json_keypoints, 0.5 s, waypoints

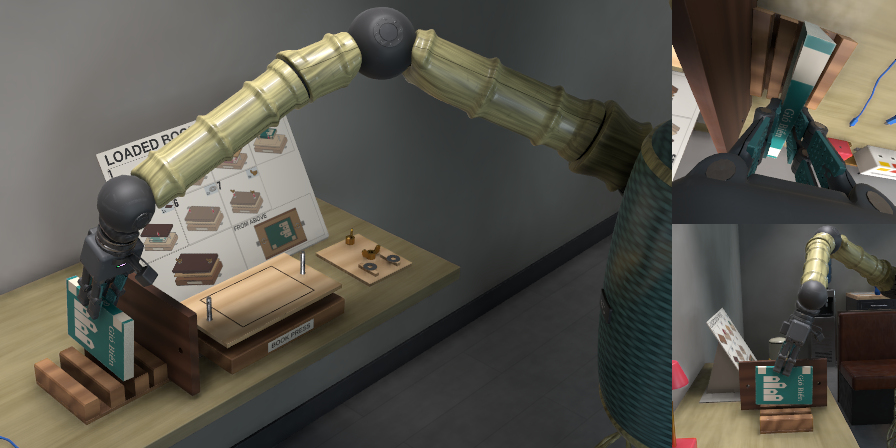R 1004 -108 168, 31 -26 -91, 72 70 5, 19. Camera 629 1368 1139, -1 -87 -49, -100 -1 3
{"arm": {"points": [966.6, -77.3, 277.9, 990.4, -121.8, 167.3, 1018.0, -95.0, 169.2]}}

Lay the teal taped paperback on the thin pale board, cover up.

{"arm": {"points": [865.7, -89.0, 337.5, 931.4, -138.4, 249.5, 947.0, -129.5, 258.4]}}
